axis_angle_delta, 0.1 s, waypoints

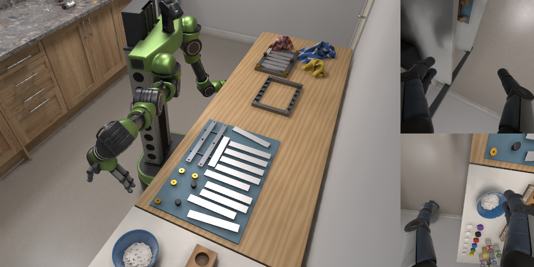R 94 -881 1096, 0 0 -100, 100 0 0, 126, tips 0 -75 146, 12 74 147, -12 74 147. L 443 596 468, 33 34 -88, -94 8 -32, 116, tips 0 67 146, 12 -66 147, -12 -66 147. Base. Camera 524 -1404 1904, -16 70 -69, 97 22 0

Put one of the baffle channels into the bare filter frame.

right position: 0.0 0.0 0.0; rotation: -0.71 -0.70 0.00 0.1
left position: -6.4 -0.8 0.7; rotation: 0.01 0.33 -0.94 23.1; gripper: 8.4; thumb: 0.0 -1.7 0.0; index: 0.0 1.7 0.0; middle: 0.0 1.7 0.0
